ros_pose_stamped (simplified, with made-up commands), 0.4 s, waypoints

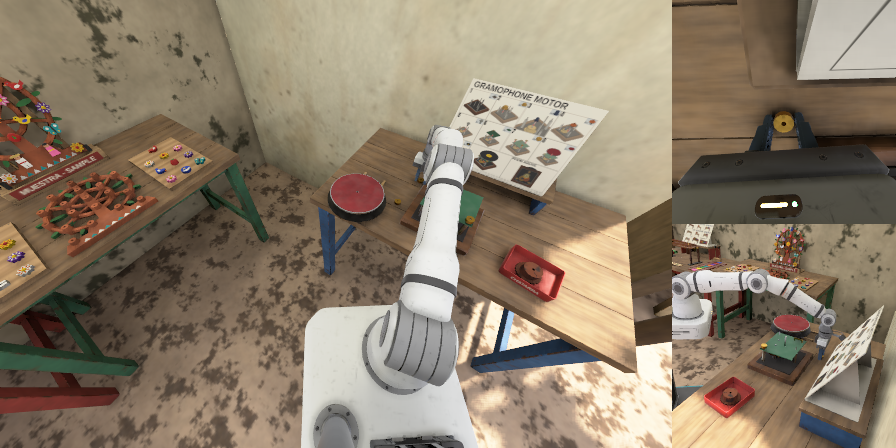R 750 -274 15, 0 0 -100, -55 -84 0, 30. Base. Camera -4 147 741, 58 -2 -81, -4 -100 0
pose: {position: {x: 0.7502, y: -0.2739, z: 0.0154}, orientation: {x: -0.958, y: 0.286, z: 0.000, w: 0.002}}
gripper: {position: 0.0299}
base: {forward: 0.0000, left: 0.0000, turn_left: 0.000}

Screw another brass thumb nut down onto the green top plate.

pose: {position: {x: 0.7504, y: -0.2738, z: 0.0150}, orientation: {x: -0.958, y: 0.286, z: 0.003, w: 0.000}}
gripper: {position: 0.0000}
base: {forward: 0.0003, left: 0.0000, turn_left: 0.000}
